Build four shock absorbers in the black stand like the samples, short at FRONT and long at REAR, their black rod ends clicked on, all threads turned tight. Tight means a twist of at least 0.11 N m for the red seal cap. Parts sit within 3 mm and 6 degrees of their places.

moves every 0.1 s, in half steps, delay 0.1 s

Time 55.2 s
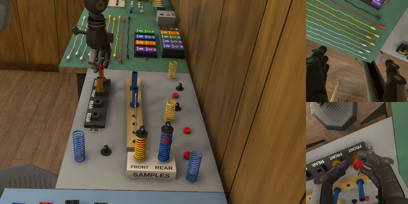C533 R463634508501600506506494600036t500472645i523516646m500526646r477521646e491533443 L446592588500600500537500407126t500576645i523426647m500426647r477426647e380502617

R503498488500384500500t500501500i500508501m500499500r500503500
R506498490500382500500t500502500m500497500
R508498492500384500500t500502500m500497500e498482498
R510500492500386500500t500502500e494474508
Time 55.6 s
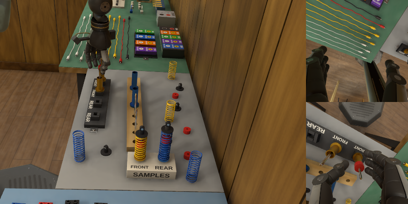C533 R464634506496600504428494569034t500473645i523524647m500525646r477525646e490530441 L446592588500600500537500407126t500576645i523426647m500426647r477426647e380502617

R510500494502384500500e493474512
R510498498502384500500
R508498500502384498500
R508500500502384498500
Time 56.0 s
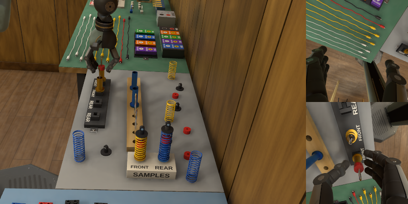C533 R466634505494600500400494500032t500474645i523524647m500524646r477524646e489526443 L446592588500600500537500407126t500576645i523426647m500426647r477426647e380502617

R506500502500384498500e489474531
R506498504500384500500
R504498506502384500500e483470533
R502498506502382500500
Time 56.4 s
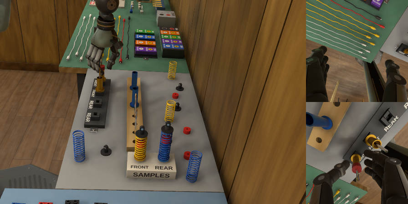C533 R468634506497600496444495417032t500474645i523524647m500524646r477524646e486519451 L446592588500600500537500407126t500576645i523426647m500426647r477426647e380502617

R498498506502384500500
R496500506502384500500
R494500504502384500500e483474527
R494498502502384500500
